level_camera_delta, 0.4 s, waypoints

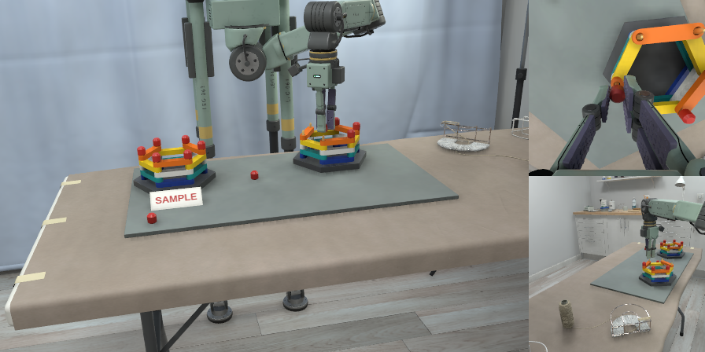R 127 342 1238, 0 100 0, 43 0 90, 16. Base. Camera 470, -2 36 93, 100 4 0

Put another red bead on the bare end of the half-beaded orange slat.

R499512499500500500484 B500500500
